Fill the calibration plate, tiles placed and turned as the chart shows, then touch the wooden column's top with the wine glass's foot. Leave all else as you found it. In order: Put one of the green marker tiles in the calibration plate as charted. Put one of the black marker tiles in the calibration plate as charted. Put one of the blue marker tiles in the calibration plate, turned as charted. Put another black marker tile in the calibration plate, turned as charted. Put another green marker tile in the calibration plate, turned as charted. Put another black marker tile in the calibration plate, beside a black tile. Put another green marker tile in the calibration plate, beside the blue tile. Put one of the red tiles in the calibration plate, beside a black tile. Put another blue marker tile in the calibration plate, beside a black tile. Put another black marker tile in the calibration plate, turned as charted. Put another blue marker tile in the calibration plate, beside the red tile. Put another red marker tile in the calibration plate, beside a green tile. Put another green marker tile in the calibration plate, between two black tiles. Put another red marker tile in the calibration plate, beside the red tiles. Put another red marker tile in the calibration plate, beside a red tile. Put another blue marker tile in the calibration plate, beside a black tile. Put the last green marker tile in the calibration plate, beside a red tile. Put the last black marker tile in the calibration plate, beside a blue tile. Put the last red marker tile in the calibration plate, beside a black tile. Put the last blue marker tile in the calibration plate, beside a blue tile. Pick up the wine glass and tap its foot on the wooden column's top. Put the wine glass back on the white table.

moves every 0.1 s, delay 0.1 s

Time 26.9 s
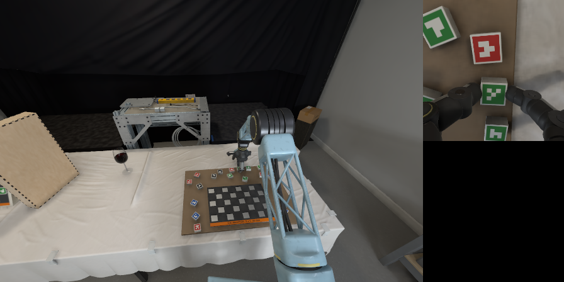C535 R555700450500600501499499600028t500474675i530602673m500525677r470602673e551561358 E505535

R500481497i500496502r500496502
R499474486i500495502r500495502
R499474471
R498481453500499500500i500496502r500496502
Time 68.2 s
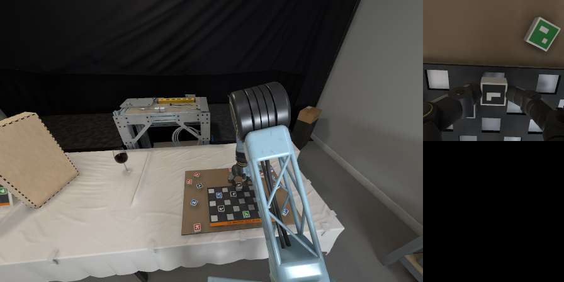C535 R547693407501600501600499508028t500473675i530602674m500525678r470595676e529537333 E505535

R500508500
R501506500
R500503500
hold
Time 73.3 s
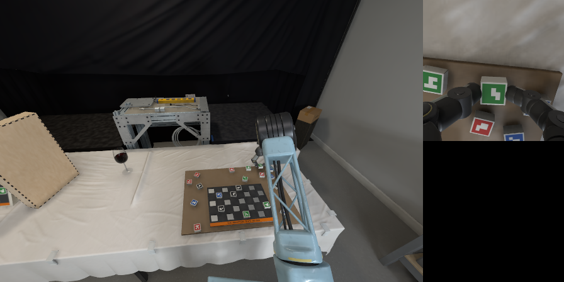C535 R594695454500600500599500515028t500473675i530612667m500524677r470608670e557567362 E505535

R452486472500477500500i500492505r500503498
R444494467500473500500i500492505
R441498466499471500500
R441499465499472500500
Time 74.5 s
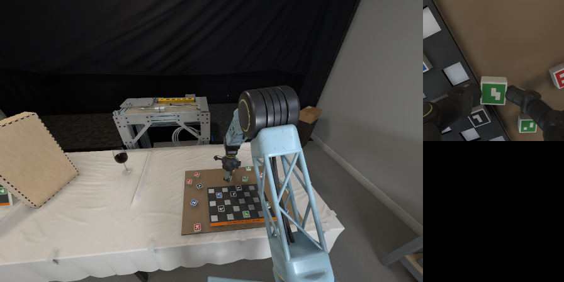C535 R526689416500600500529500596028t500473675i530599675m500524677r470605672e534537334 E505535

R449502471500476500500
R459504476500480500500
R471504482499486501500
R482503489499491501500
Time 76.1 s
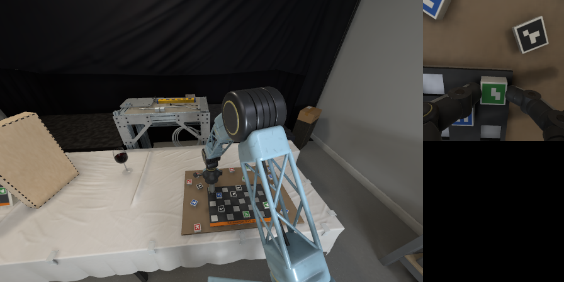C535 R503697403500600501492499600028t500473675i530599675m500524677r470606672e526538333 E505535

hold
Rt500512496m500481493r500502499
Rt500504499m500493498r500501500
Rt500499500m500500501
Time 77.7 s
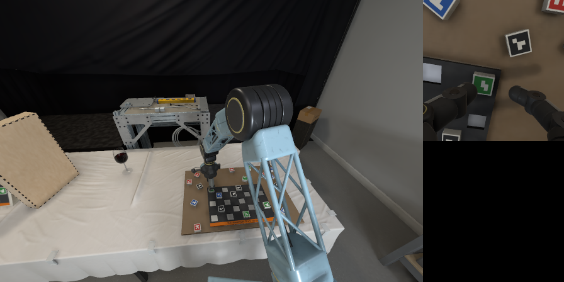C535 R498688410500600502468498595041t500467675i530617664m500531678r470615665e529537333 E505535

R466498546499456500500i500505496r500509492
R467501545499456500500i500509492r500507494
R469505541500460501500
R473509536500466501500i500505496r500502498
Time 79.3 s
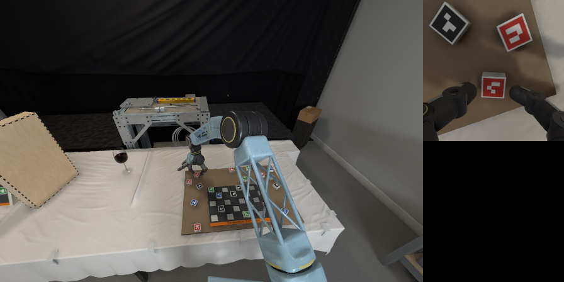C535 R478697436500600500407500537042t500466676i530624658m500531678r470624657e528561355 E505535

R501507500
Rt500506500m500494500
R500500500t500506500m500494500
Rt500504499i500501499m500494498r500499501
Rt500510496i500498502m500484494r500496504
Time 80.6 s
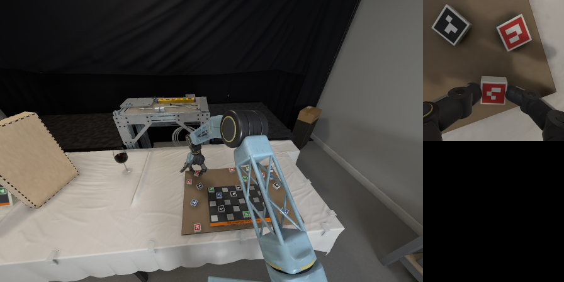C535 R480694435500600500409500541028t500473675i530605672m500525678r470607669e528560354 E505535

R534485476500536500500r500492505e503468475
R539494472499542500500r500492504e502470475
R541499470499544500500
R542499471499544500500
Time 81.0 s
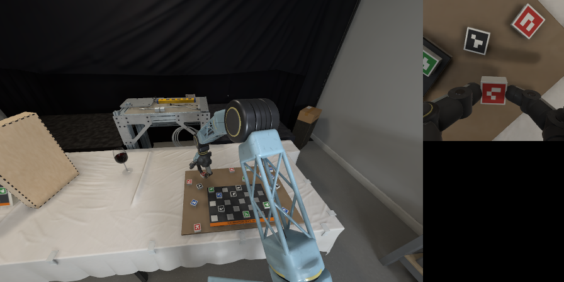C535 R495689424500600500446499584027t500473675i530602674m500524678r470597675e530546342 E505535

R542499471500544500500r500498501
R541499471500544500500
R541500470499544500500
R541500471499544500500
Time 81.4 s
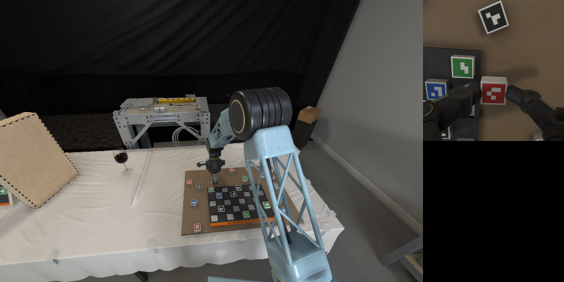C535 R511689412499600501505499600027t500473675i530602674m500524678r470595676e531537333 E505535

R542500471499544499500
R541499471499544499500
R540499471500544500500
R541500471500544500500
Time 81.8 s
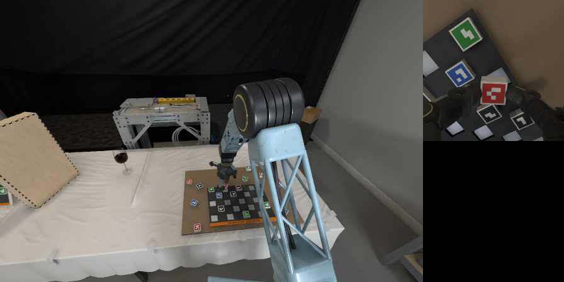C535 R526689402499600501556500583027t500473675i530602674m500524678r470595676e532533328 E505535

R541500471500544499500
R539501472499542499500
R535502475499538499500
R529504480500530500500e505496495
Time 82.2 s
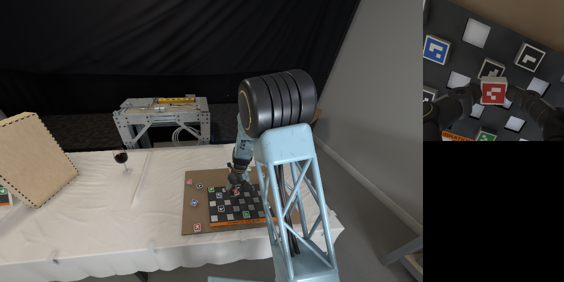C535 R543689389500600501595500530027t500474675i530602674m500524678r470595676e532527321 E505535

R521504486500522499500e504498497
R513503490500514499500e502499499
R506501496e498500500
R501500499
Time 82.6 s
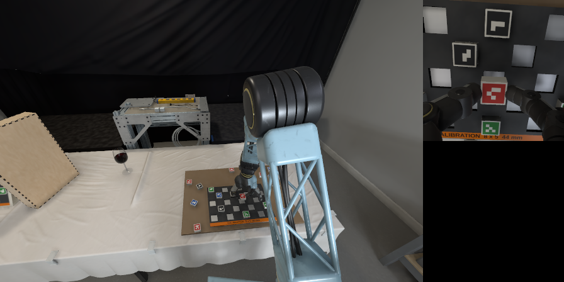C535 R549691385500600501600500508027t500473675i530602674m500524678r470595676e534527320 E505535

hold
hold
R500508499
R500515499499499499500
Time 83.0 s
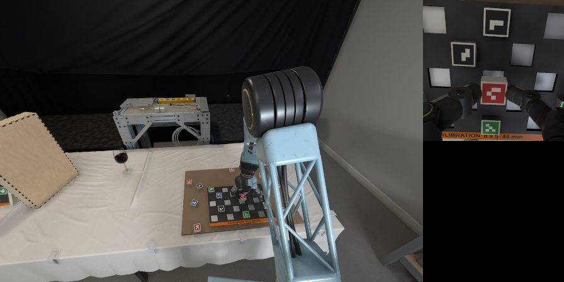C535 R549691385501600501600499508027t500473675i530602674m500524678r470595676e533527320 E505535

R499516499
R499511500
R500508499
R501507500
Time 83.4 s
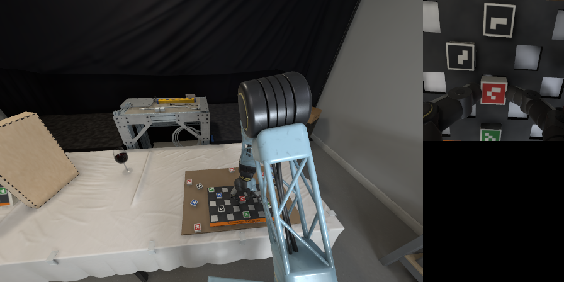C535 R549696385502600500600498509027t500473675i530602674m500524678r470595676e532530324 E505535

R500504500
hold
hold
Rt500508498i500503498m500485496
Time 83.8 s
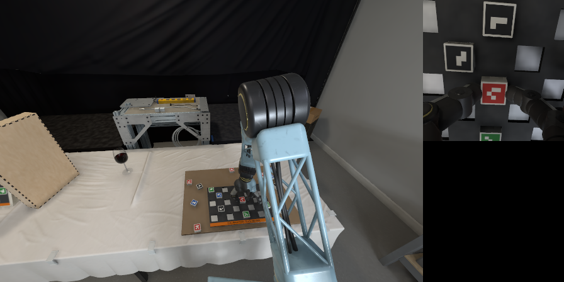C535 R549698385501600500600499509027t500474675i530602674m500525678r470595676e533530325 E505535

Rt500499500i500501500m500499500
Rm500501500
Rt500499500i500501499
hold
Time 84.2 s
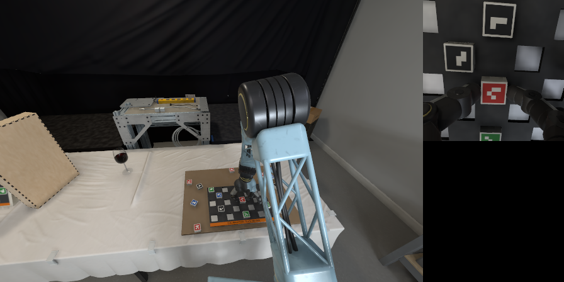C535 R549698385501600500600499509031t500472675i530602674m500527678r470595676e533530325 E505535

Rt500499500m500501500r500502499
Rt500496500i500505497m500503499r500505497
hold
Rt500496500
Rt500496500
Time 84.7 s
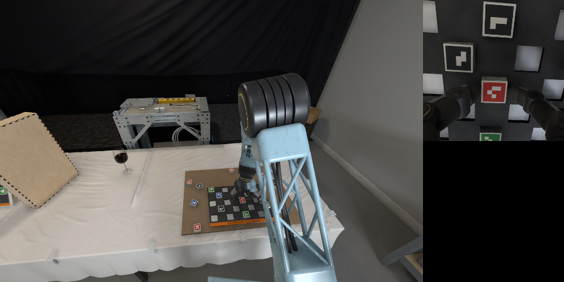C535 R549698385501600500600499509035t500470675i530605672m500529678r470599674e533530325 E505535

R500496500t500494501i500506496m500502501r500509496
R500486500t500493501i500512491r500516490
R506478504t500496501i500512491r500518488
R516476513500498500500t500500501i500512491r500514489
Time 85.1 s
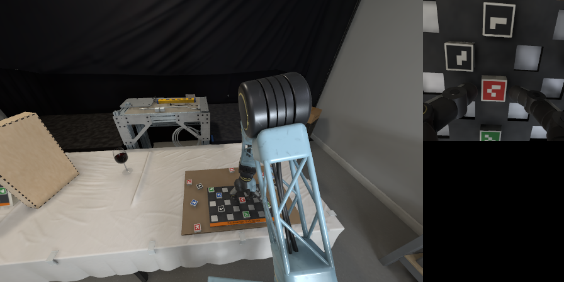C535 R549696384501600500600499509042t500466676i530611668m500531678r470608670e533529324 E505535

R530482525500496501500t500502500i500508493r500509493
R543489534500494501500i500505495r500506496
R550495539500493500500i500503497
R552499541500492500500r500502499
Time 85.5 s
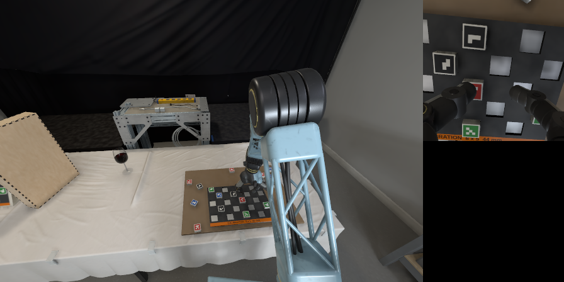C535 R559688393501600501599499514042t500465676i530622659m500531678r470623658e539528324 E505535

R552500542500492500500
R553500541500493500500
R552500541500493500500
R551500541500493500500
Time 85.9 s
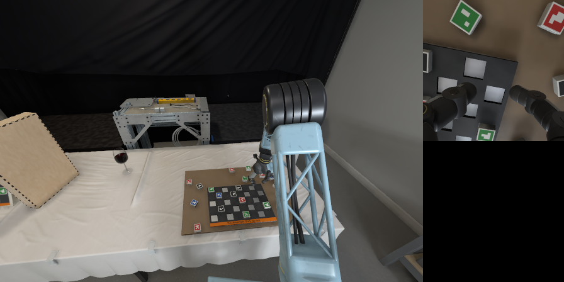C535 R580688409501600500597500524042t500466676i530624657m500531679r470624658e549536335 E505535

R549503540501493500500r500502498
R545507536501494500500
R536510528501495500500
R527511521501496500500
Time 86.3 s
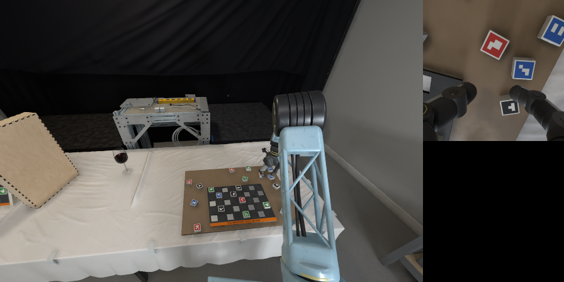C535 R600689425500600499594500534042t500466676i530624657m500531679r470623659e561546345 E505535

R516508513
hold
R501500501
hold
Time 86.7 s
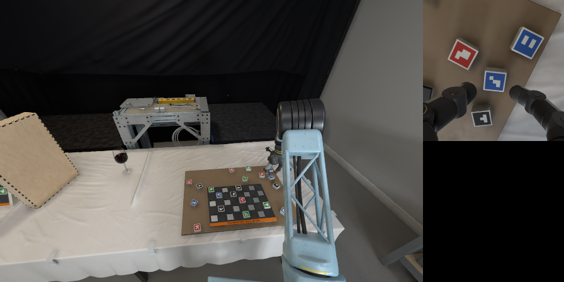C535 R608692431500600500593500537042t500466676i530624657m500531679r470623659e567551350 E505535

R500500500500500500500
hold
hold
R500508500500503500500
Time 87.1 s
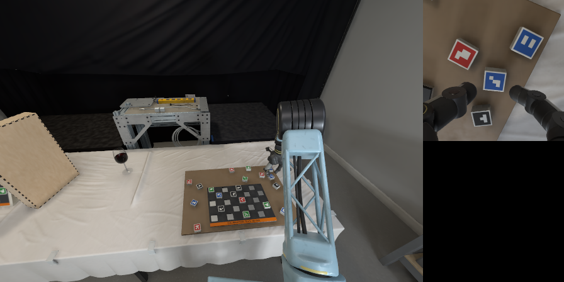C535 R608692431500600500593500537042t500466676i530624657m500531679r470623659e567551350 E505535

R501516501500506500500
R501520501500505500500
R500517501t500502500m500497500r500502498
R500511500t500505500m500494500
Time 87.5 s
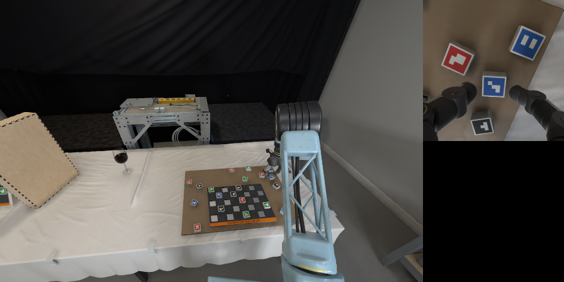C535 R608697431500600500595500532042t500466676i530624657m500531679r470623659e567554352 E505535

R500508500
Rt500505500m500494500
Rt500505500m500494500
Rt500501500m500498499
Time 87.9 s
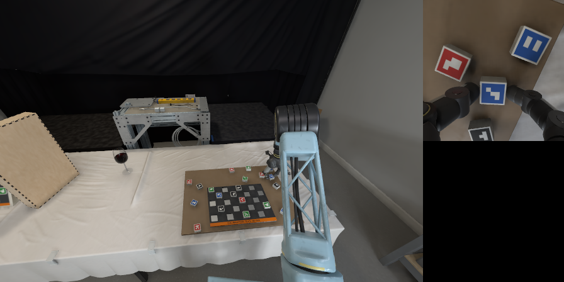C535 R608701431500600500595500532032t500470676i530624657m500526679r470622660e567556354 E505535

Rt500506498i500497503m500489496r500501499
Rt500512496i500494505m500479492r500497502
Rt500517494i500493506m500473489r500494505
Ri500492506r500493506
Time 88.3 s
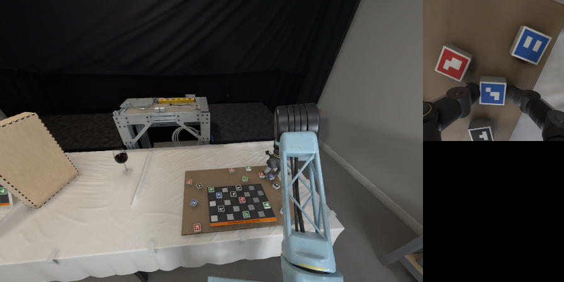C535 R608700431500600500595500532029t500471676i530622659m500524678r470620661e567556354 E505535

R500495500t500518494i500492506r500494504
R500486500i500492506r500495503
R492477496500501500500i500492505r500495503
R478473489t500517494i500492505m500474489r500493504
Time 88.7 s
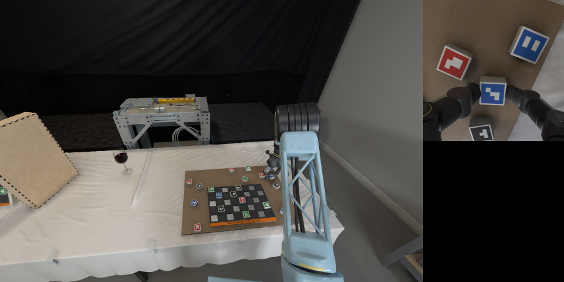C535 R608698431500600500595500532028t500472675i530612666m500523678r470610669e567555353 E505535

R461477481500502500500i500492505r500492504
R446486473500504500500i500492505r500493504
R437495468499505500500i500492504r500494503
R433498467499505500500i500494503r500494503
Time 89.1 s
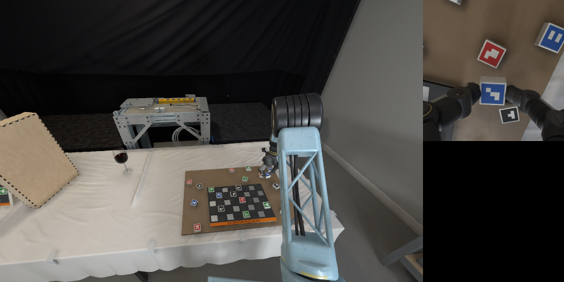C535 R595690425500600501596500529028t500472675i530603673m500523678r470602673e558545345 E505535

R433499467499504500500
R433499466499504501500i500496502r500496501
R433500466499504501500
R434500467500504500500
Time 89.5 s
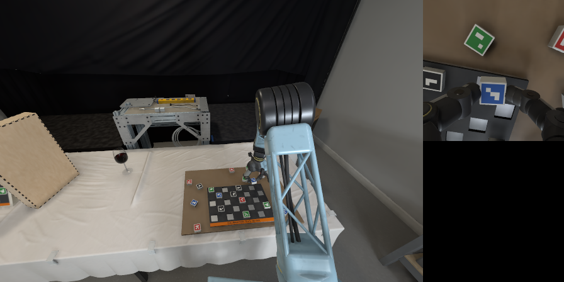C535 R564689410500600500598500521028t500472675i530596676m500523678r470595676e541535333 E505535

R433500467500504500500
R433499467499504500500e476488476
R434500467499505501500e490488479
R435500467499505501500e500488482
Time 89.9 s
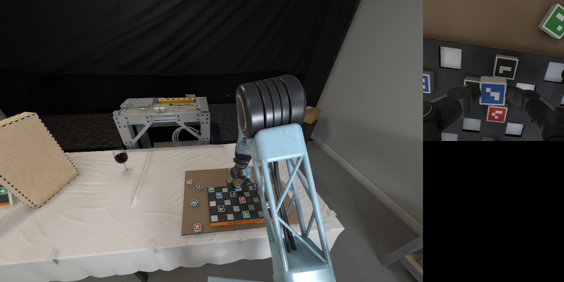C535 R538689397500600500599500516028t500472675i530595677m500523678r470594676e531530323 E505535

R437501468499504501500e502491487
R443502471500503501500e502494492
R454504477500503501500e499498496
R466504483e497500498
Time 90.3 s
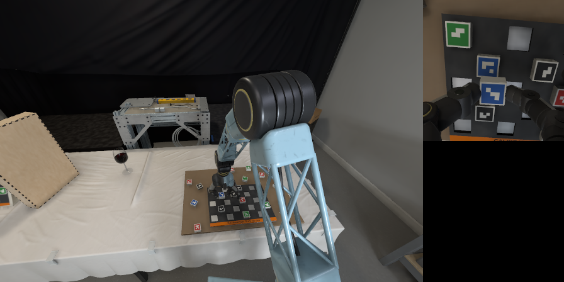C535 R516690386500600500599500511028t500472675i530595677m500523678r470594676e530527320 E505535

R478503490499501501500e498501500
R490501496e501500501
Re502500501
hold
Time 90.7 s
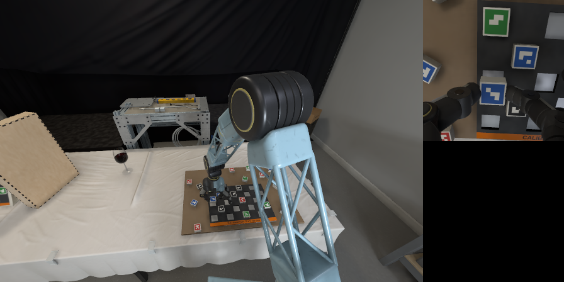C535 R505691381499600500600501508028t500472675i530595677m500523678r470594676e529527319 E505535

hold
R500507499500500499500e501503506
R500514499e498507511
R499516499e496508511
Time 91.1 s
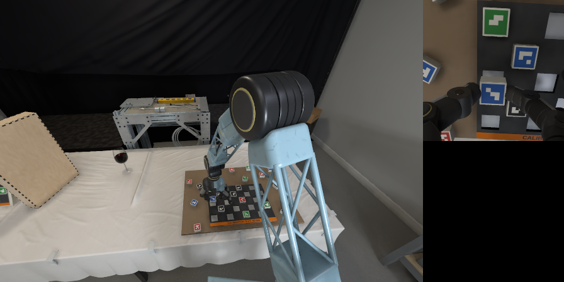C535 R505692381500600500600500508028t500472675i530595677m500523678r470594676e529529321 E505535

R500512500e496506508
R500507499e498504505
R501506500e499503504
Re499502502
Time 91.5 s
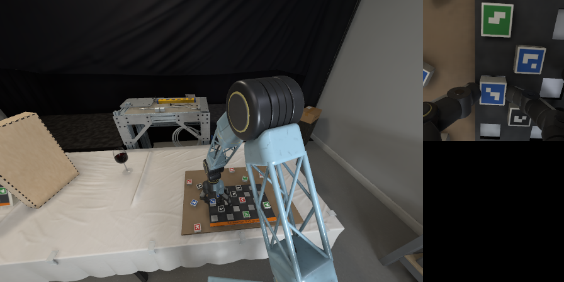C535 R505697381500600500600500508028t500472675i530595677m500523678r470594676e528530323 E505535

R500501500
hold
hold
Rt500509498m500487496
Rt500499500m500499500
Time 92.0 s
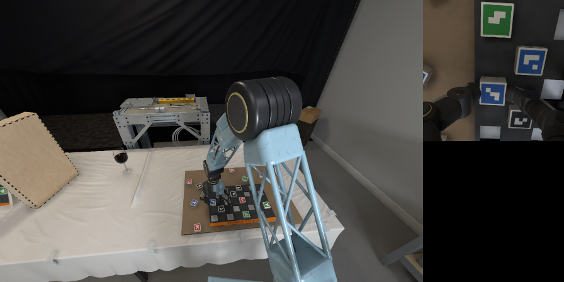C535 R505698381500600500600500508027t500472675i530595677m500523678r470594676e528531324 E505535

Rm500501500
hold
Rt500500499m500501500
Rt500499500i500502499m500501500r500502499
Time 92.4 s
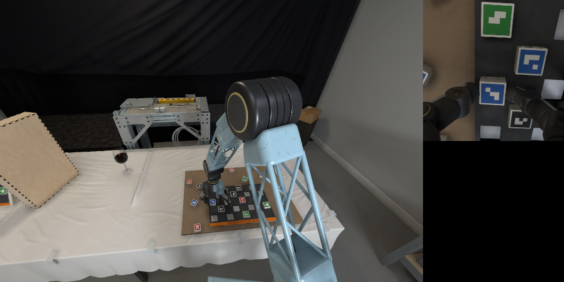C535 R505698381500600500600500508031t500470676i530595677m500525678r470594676e528531324 E505535

Rt500498500m500503500
Rm500503500
R500495500t500497500m500505501
R500486500t500497500i500514492m500507501r500513494
R496478506500498500500t500498500i500519489r500516491
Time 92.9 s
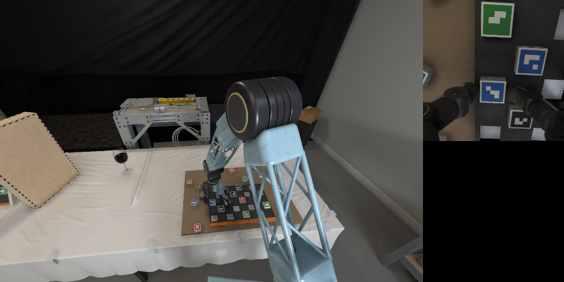C535 R505697381500600500600500508036t500468676i530596676m500528678r470596675e528530323 E505535

R488477517500494500500i500519488m500502500r500519488
R478482532500488500500i500515489r500515489
R470490544500484500500i500510492r500512491
R465498552500481500500i500507494
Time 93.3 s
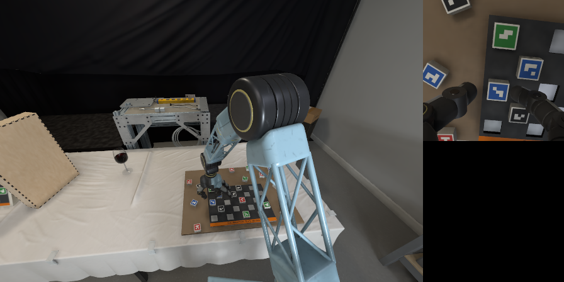C535 R501689387500600500599500516043t500466676i530617663m500532678r470616663e528529322 E505535

R463506554500480500500r500504497e491531536
R468510547500483500500r500503498
R477510533501488501500i500501499
R487507518501493501500
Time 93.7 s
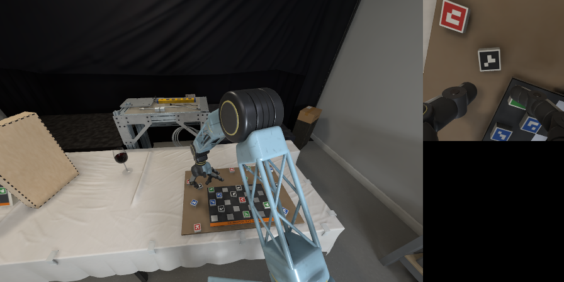C535 R486690409501600499590500543042t500466676i530624657m500532678r470625657e524542336 E505535

R495503508
R499501502
hold
hold
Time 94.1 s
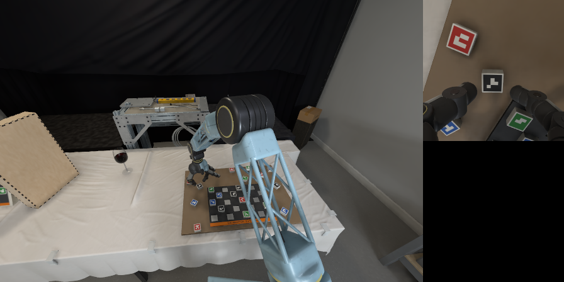C535 R484691413500600500588500547042t500466676i530624657m500532678r470625657e523544338 E505535

R500508499500498500500
R500516499500497500500
R500520499500497500500
R500516499t500502500m500498500
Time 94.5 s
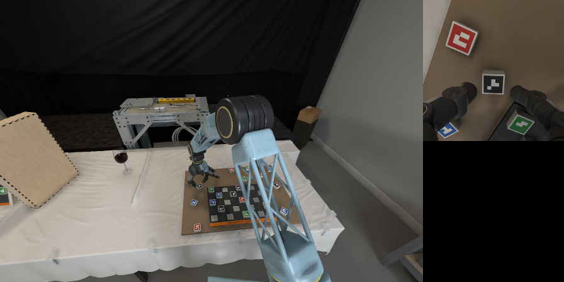C535 R484695412500600500587500549042t500466676i530624657m500532678r470625657e523545339 E505535

R500511499t500505500m500495500
R500508500m500495500
Rt500505500m500495500
Rt500505500m500495500
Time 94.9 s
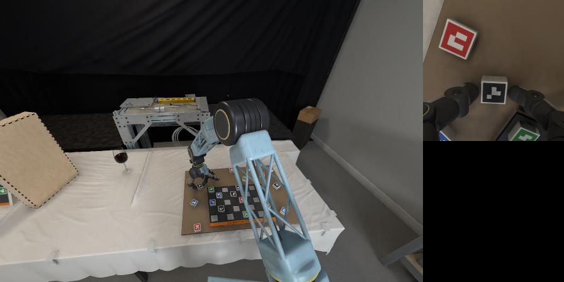C535 R484700412500600500587500550035t500470676i530624657m500528678r470625657e522548341 E505535

Rt500505500m500495500
Rt500503499i500499501m500494498r500499501
Rt500509497i500495504m500484494r500496503
Rt500515494i500493506m500475490r500492506
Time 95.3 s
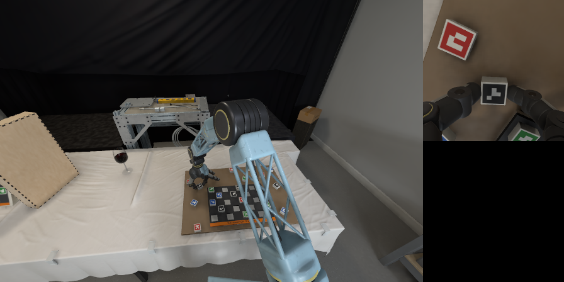C535 R484700412500600500587500550030t500472676i530624657m500526678r470624657e522548341 E505535

Rt500517494i500492506m500474490r500493506
R500495500t500517494i500492506m500474490r500492506
R500485500i500492506r500492506
R508476499500497500500i500492505r500492506
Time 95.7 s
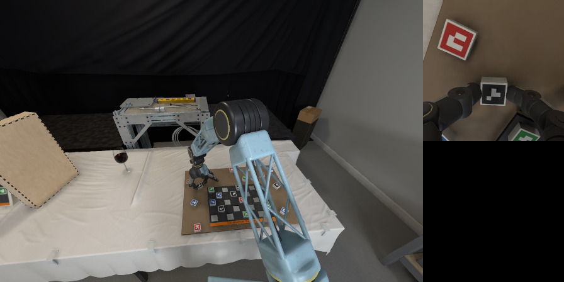C535 R484700412500600500587500550028t500473675i530616664m500525678r470617664e522547341 E505535

R521473499500492500500i500492505r500492505
R538478499500486500500i500492505r500492505
R552487498500481500500i500492505
R561494498499477500500i500492504r500494503
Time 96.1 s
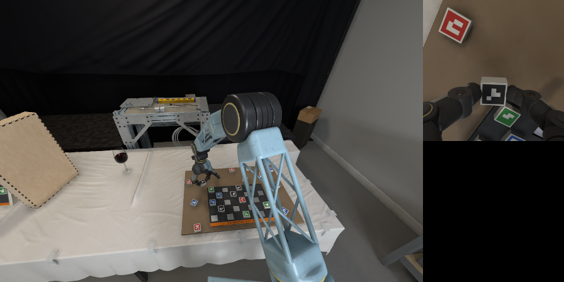C535 R494689412500600501579499561028t500473675i530605671m500525678r470605672e532539336 E505535

R565499498499476500500i500491504e548491501
R565499498499476500500r500496502
R565500497499476500500r500495502
R564500498500476500500
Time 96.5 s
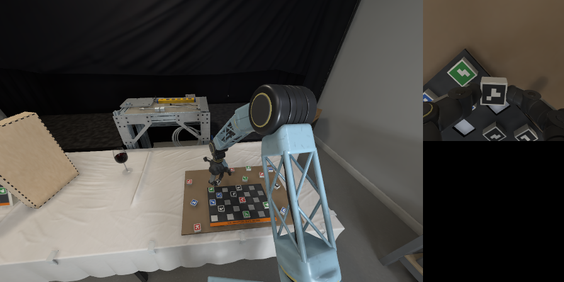C535 R516689411500600500558500581028t500473675i530596675m500525678r470600674e546537336 E505535

R564500498500476500500
R565500498499476500500r500498501
R564500498499476500500
R561501498500478500500
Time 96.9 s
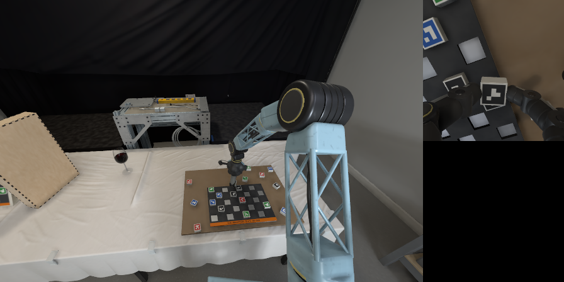C535 R545689410500600500524500597028t500473675i530595676m500525678r470596676e568535334 E505535

R555503498500480500500e540502494
R544504498500483500500
R533505499500487499500
R520503499500492499500
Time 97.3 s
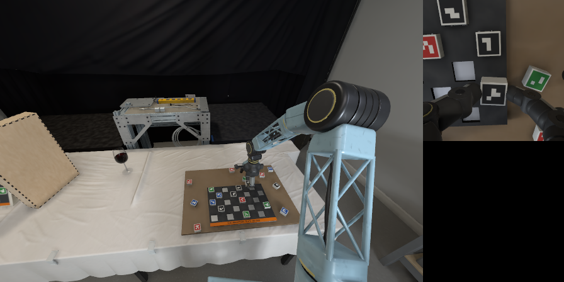C535 R564690409500600500499500600028t500473675i530595676m500525678r470595676e579536332 E505535

hold
hold
hold
R500507500
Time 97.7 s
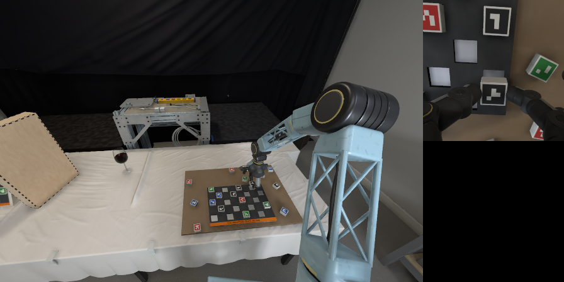C535 R569691408500600500492500600028t500473675i530595676m500525678r470595676e582537332 E505535

R500514499501500500500
R500516499
R500511499
R500507500
